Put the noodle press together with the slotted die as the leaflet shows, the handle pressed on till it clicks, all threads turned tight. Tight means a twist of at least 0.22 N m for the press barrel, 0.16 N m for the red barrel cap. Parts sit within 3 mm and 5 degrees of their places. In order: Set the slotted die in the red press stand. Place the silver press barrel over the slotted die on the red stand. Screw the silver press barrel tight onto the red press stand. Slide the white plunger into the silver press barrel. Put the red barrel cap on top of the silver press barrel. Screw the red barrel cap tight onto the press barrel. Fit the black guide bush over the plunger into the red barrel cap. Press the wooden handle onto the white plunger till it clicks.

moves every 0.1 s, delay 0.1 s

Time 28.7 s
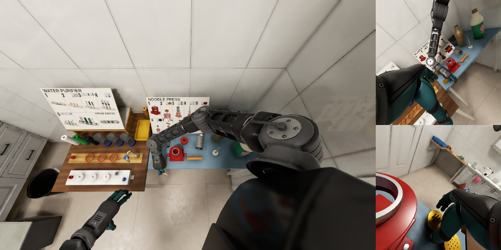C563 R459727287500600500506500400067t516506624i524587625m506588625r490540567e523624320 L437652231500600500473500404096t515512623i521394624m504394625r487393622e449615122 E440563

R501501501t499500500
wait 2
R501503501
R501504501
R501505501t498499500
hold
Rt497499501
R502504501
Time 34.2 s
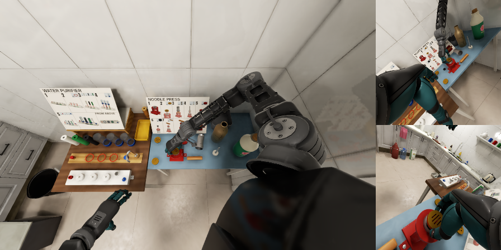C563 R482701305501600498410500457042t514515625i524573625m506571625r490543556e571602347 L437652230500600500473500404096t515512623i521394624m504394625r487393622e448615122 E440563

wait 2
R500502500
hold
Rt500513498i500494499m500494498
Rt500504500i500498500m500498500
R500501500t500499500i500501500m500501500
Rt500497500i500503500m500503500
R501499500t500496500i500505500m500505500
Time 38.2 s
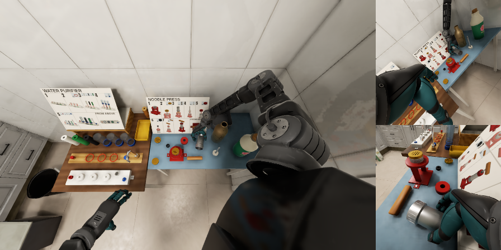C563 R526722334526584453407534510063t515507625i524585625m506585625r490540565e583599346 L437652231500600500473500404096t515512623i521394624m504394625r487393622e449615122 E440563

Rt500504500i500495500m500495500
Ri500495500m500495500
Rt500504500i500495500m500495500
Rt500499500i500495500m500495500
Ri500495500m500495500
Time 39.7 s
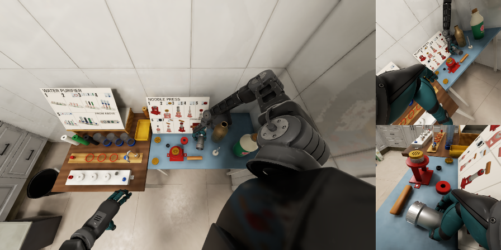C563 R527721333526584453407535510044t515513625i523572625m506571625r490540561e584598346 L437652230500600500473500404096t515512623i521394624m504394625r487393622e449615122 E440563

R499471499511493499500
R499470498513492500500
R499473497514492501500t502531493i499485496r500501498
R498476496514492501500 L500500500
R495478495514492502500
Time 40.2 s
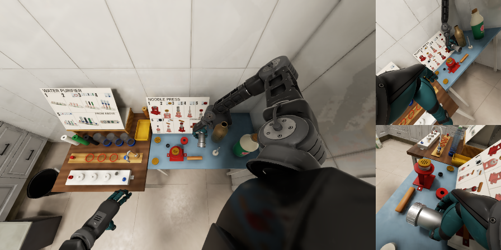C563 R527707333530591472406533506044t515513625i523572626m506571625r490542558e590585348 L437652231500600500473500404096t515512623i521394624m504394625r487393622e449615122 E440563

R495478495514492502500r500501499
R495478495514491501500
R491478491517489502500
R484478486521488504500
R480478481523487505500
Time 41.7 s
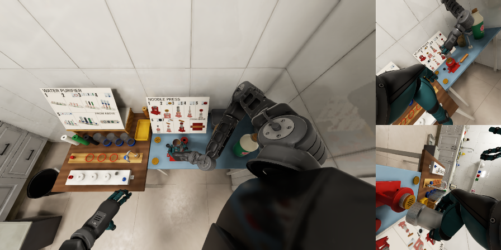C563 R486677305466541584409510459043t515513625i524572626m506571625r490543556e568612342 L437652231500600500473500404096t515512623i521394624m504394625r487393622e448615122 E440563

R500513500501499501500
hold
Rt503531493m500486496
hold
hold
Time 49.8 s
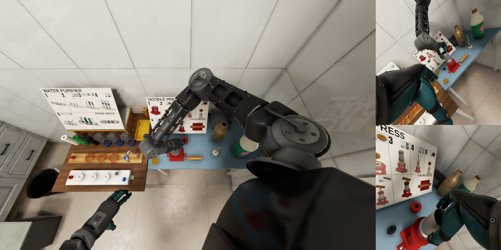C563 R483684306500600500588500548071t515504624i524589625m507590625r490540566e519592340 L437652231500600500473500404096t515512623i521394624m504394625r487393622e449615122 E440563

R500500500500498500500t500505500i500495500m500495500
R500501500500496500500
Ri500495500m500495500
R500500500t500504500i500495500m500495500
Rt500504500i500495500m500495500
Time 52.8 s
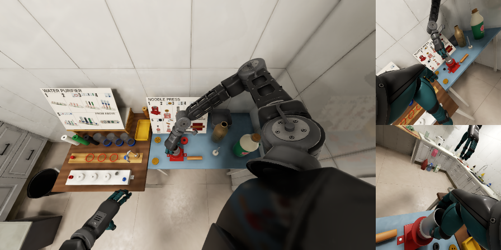C563 R484684304500600500431500428042t515517624i524573626m507575625r490543556e569590352 L437652230500600500473500404096t515512623i521394624m504394625r487393622e449615122 E440563

R500502500500529500500e520513493
R500502500500530500500e520517491
R500501500500530500500e519519489
R500501500500531499500
R499502500501535499500
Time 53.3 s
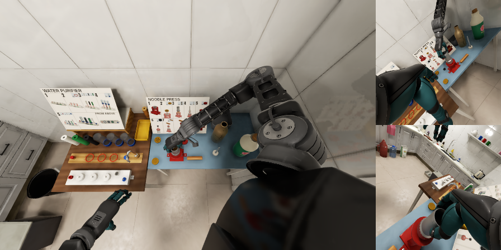C563 R483684304500600500404500473042t515517624i524573626m507575626r490543556e579596348 L437652231500600500473500404096t515512623i521394624m504394625r487393622e449615122 E440563

R499501501501540500500
R499501501501540500500
R500501501500536500500
R500501501500527500500
R500501500501514500500
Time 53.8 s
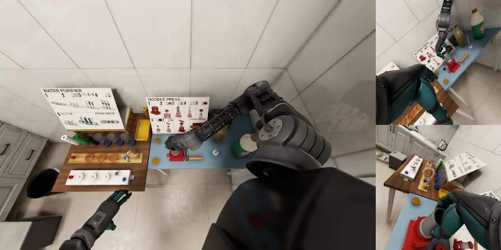C563 R483684304499600499407500537042t515517624i524573626m507575626r490543556e581608342 L437652230500600500473500404096t515512623i521394624m504394625r487393622e449615122 E440563

hold
R501501500500501499500
hold
hold
R501501500500502500500t501512499i499494499m500494499
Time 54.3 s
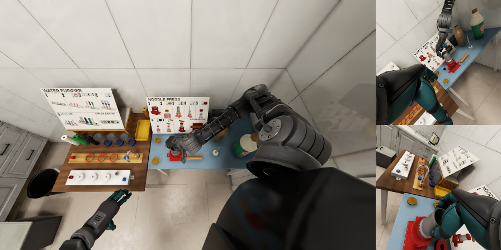C563 R483685304500600500410500544042t515517624i524572626m507575626r490543556e580612340 L437652231500600500473500404096t515512623i521394624m504394625r487393622e449615122 E440563

R500501500500504500500t500501500i500499500m500499500
Rt500498500i500502500m500502500
R501501500500499499500t500497500i500504500m500504500
R501501500500485500500t500492500i500512500m500509500r500499502
R500500500500471500500t500493500i499512500m500509500r500499505
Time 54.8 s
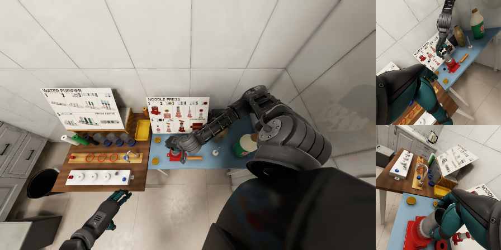C563 R483685304500600500410500545049t515514625i524576626m507578626r490543556e580612339 L437652230500600500473500404096t515512623i521394624m504394625r487393622e449615122 E440563

R500500501500463500500t500497500i500507500m500505500r500497506
R500500501499459500500i500501500r500498506
R500499500499460500500m500499500r500499505
R499498501499464500500r500500504
R499499500499468501500e486481511
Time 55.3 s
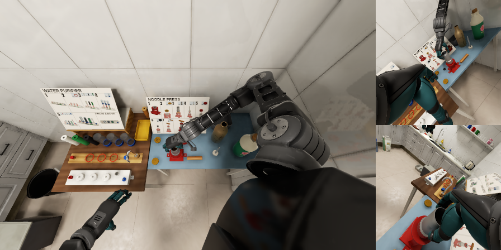C563 R483685304501600501402501479061t515509625i524585626m507585626r490540564e580600346 L437652231500600500473500404096t515512623i521394624m504394625r487393622e449615122 E440563

R500499500499469501500e481479512
R500499501500469500500
R499499501500470500500e479489507
R500500500499470500500
R500499500499468500500
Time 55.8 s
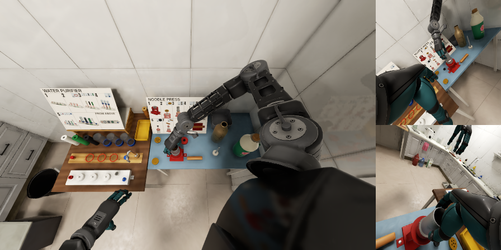C563 R483685305500600501428501431060t515509625i524585626m507584626r490540566e571592351 L437652230500600500473500404096t515512623i521394624m504394625r487393622e449615122 E440563

R500499499499461500500
R500499499499454500500
R499499500500448500500
R500500500500445500500e455509495
R500500500500444500500
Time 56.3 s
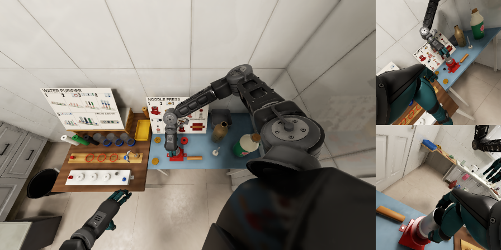C563 R483685305500600500500500400060t515509625i524585626m507584626r490540566e558596350 L437652231500600500473500404096t515512623i521394624m504394625r487393622e448615122 E440563

R500500501500444500500
R500500500501444499500
R500500500501443499500e456500487
R500500501501443500500
R499500502501444500500
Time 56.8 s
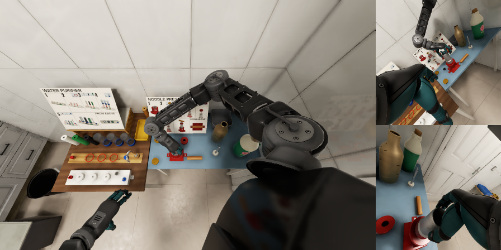C563 R483684305500600499585500448060t515509625i524585626m507584626r490540566e535598345 L437652230500600500473500404096t515512623i521394624m504394625r487393622e448615122 E440563

R500501501501451500500e474495490
R500500500501461500500
R500500501501476500500
R500500500501490500500
hold
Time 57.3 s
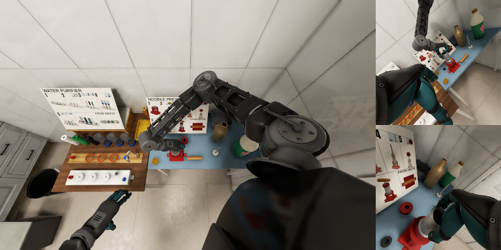C563 R483685305500600500599500514060t515509625i524585626m507584626r490540566e524596341 L437652231500600500473500404096t515512623i521394624m504394625r487393622e448615122 E440563

hold
R500500500500498500500t500504500i500496500m500494500
R500500500500496500500
Ri500496500m500494500
Rt500504500i500495500m500494500
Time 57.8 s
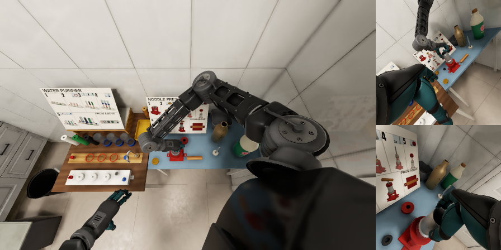C563 R483684305500600500598500518053t515513625i524581626m507579626r490540566e523596341 L437652231500600500473500404096t515512623i521394624m504394625r487393622e448615122 E440563

Rt500504500i500495500m500494500
Rt500504500i500494500m500494500
Rt500499499i500493499m500499499
R500501500500502500500t500499500i500497500
R499501500500512500500t500508499i499496499m499495498r500500499
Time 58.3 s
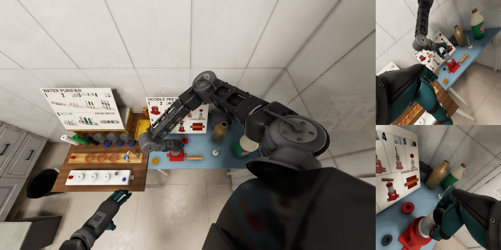C563 R484684305500600500598500517046t515514624i524575626m507575626r490540566e523596340 L437652231500600500473500404096t515512623i521394624m504394625r487393622e448615122 E440563

R499500499500525500500t501517498i499494499m499491498r500500497
R499500499500539500500t502522496i498489498m499488497
R500500499500550501500t502520496m500488497r500500497e524503510
R500500499500555501500t501520496i498488497m500487496r500500497
R500500500500555500500m500488497
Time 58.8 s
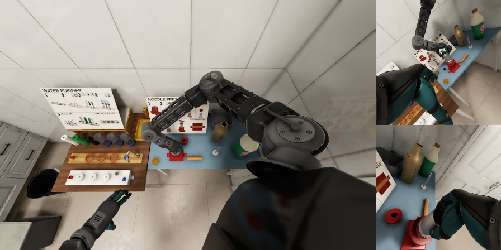C563 R483685305500600500589500455043t516517624i524574626m506574625r490540562e530598343 L437652231500600500473500404096t515512623i521394624m504394625r487393622e449615122 E440563

R499500500500555500500t500520496i499488498r500500497e539499512
R499500500500555500500
R499500500500555501500i499489498r500501497
R499500500500555501500e546491509
R500501500500555500500
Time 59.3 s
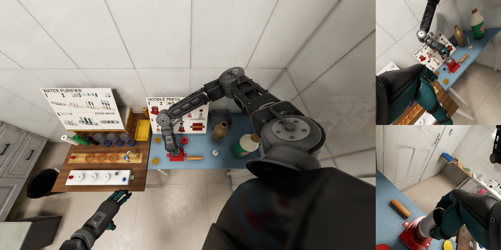C563 R483685305500600501510501400043t515516624i525573625m506573625r490541558e551598349 L437652231500600500473500404096t515512623i521394624m504394625r487393622e449615122 E440563

R500501501500554500500r500501499
R500501501500545501500
R500501501501536501500
R500501501501532500500t501521496r500501499
R500501501500531500500
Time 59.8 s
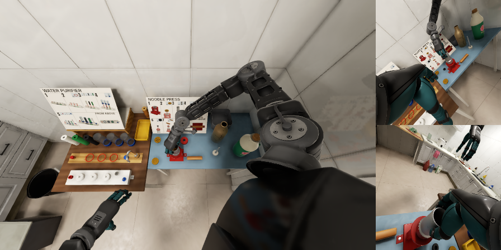C563 R483685305500600500433500426043t515516624i525573625m506573625r490542557e569592351 L437652230500600500473500404096t515512623i521394624m504394625r487393622e449615122 E440563

R501501501500530500500e518506495
R500501500500530500500e521516491
R501501500500530499500
R501501501501532499500e516519489
R500501501501535500500
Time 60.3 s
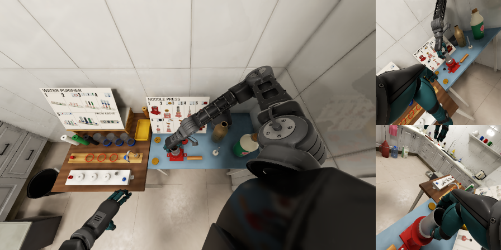C563 R483685305501600499404500471043t514516624i525573625m506574625r490543556e578596348 L437652231500600500473500404096t515512623i521394624m504394625r487393622e448615122 E440563

R501501501501538500500
R501501501501543500500
R501501501500550500500
R501501501500548500500e489537479
R501501500501539499500
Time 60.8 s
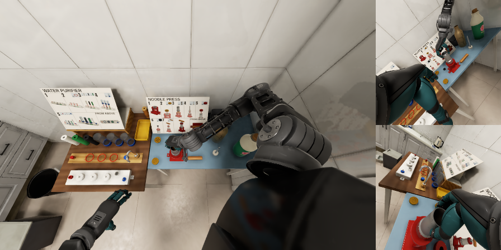C563 R483685305499600499411500547043t514516624i525573625m506574625r490543556e582610340 L437652230500600500473500404096t515512623i521394624m504394625r487393622e448615122 E440563

R501501500501524499500
R501501500500510499500
hold
hold
R501500500500502499500t501514498i498493499m500492498
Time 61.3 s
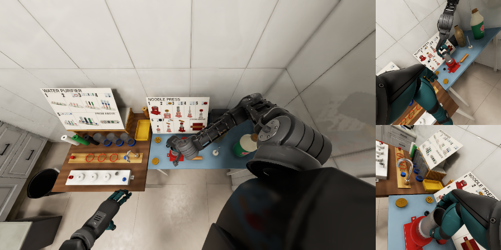C563 R483685305500600500429500570043t514516624i525573625m506573625r490543556e578620335 L437652231500600500473500404096t515512623i521394624m504394625r487393622e449615122 E440563

R501500500500504499500t500503500i500498500m500498500
R501501500500503500500t500498500i500501500m500501500
R501501500500499500500t500497500i500503500m500504500
R501501499500486500500t500494500i500508500m500508500r500500501
R500500499500471500500t500493500i499511500m500511500r500499505
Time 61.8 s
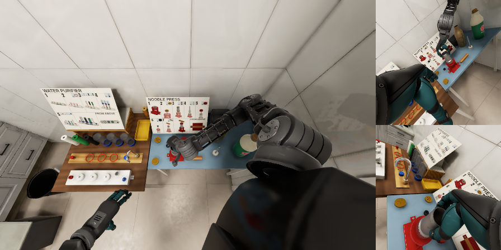C563 R483685305500600500429500571048t515513624i525576626m506576626r490543556e578620334 L437652230500600500473500404096t515512623i521394624m504394625r487393622e449615122 E440563

R500499501500458500500t500497500i499508500m500507500
R499500500499451500500i499503500m500502500r500499505
R499499500499452500500i500499500r500499505
R500499500499457500500r500499505
R500499500499461501500
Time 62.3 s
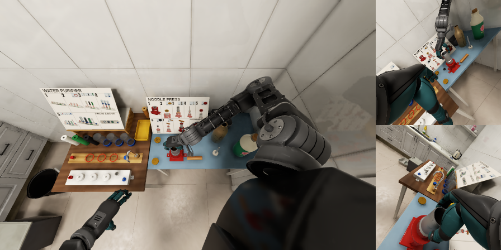C563 R483685305501600501400501501060t515509624i524584626m506584626r490541563e582605343 L437652231500600500473500404096t515512623i521394624m504394625r487393622e449615122 E440563

R499499500499465501500
R499499500499467500500e483481512
R499499500499468500500e477480512
R499499501499469500500e476483510
R500500501500469500500
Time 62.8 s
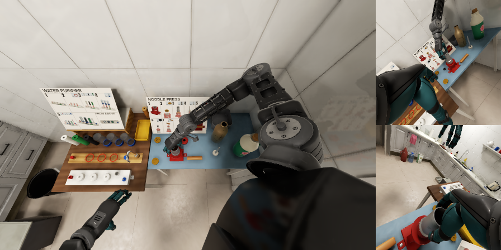C563 R483685305500600500418501443060t515509624i524584626m506584626r490540566e575594350 L437652231500600500473500404096t515512623i521394624m504394625r487393622e449615122 E440563

R500500500500469500500
R500499498499466500500
R499499499499459500500
R499499500499452500500e465510498
R499499500499447500500
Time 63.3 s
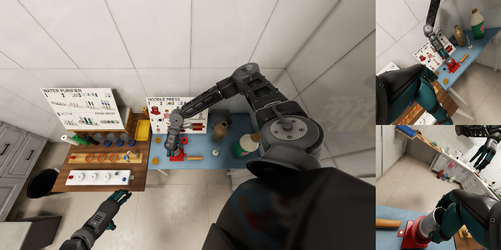C563 R483685305500600500469500405060t515509624i524584626m506584626r490540566e564595351 L437652231500600500473500404096t515512623i521394624m504394625r487393622e449615122 E440563

R500499500500446500500
R500500500500445500500e454507491
R500501500501445500500
R500500500501445500500
R501501500501446500500e460499488
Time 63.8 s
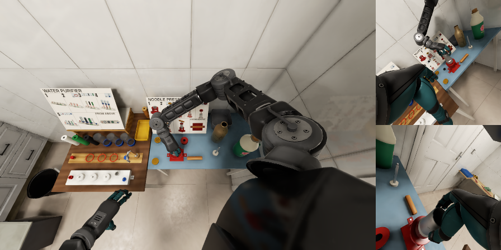C563 R483685305499600499563500422060t515509624i524584626m506584626r490540566e542599347 L437652231500600500473500404096t515512623i521394624m504394625r487393622e449615122 E440563

R500501501501446500500
R499500502501448500500
R500500501501456499500
R500500500501468500500
R500500500501483500500
